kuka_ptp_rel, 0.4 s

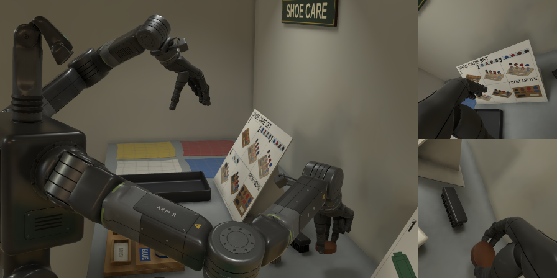R joints 59 62 -42 85 76 -66 -6, 569 -407 68, 0 0 -100, 94 33 0, 41, tips 15 18 124, 25 74 125, 5 75 125, -10 42 57, -21 41 52. L joints 122 18 -76 92 81 -101 72, 481 12 354, 0 0 -100, -100 0 0, 96, tips 15 12 123, 21 -106 124, 4 -106 125, -13 -107 122, -28 -104 102. Torso joints 233. Base. Camera -312 -1056 602, 61 75 -25, 78 -63 0

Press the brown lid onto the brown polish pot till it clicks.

R: PTP_REL {A1 -0.51, A2 0.83, A3 0.20, A4 12.62, A5 -2.87, A6 -2.81, A7 10.15}
R: GRIP(26.4)
R: SET_ring({ring_x -1.0, ring_y 0.7, ring_z -0.4})
R: SET_little({little_x -0.4, little_y 0.9, little_z -0.8})
L: PTP_REL {A1 0.08, A2 -0.04, A3 0.03, A4 -0.08, A5 0.03, A6 -0.05, A7 -0.04}
